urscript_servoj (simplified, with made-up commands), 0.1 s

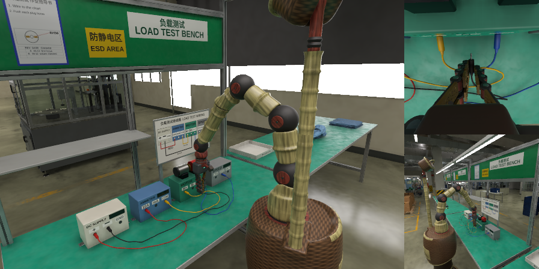R joints 15 10 38 99 -1 31 5, 523 -134 80, 4 -2 -100, -33 -94 1, 11. Torso joints 213. Base. Camera -71 951 785, 45 -85 -29, -89 -46 -3
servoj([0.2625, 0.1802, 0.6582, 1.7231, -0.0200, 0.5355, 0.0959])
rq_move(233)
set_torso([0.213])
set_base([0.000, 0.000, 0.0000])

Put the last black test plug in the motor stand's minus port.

servoj([0.2622, 0.2269, 0.6505, 1.6747, -0.0069, 0.5405, 0.0786])
rq_move(255)
set_base([0.000, 0.000, 0.0004])
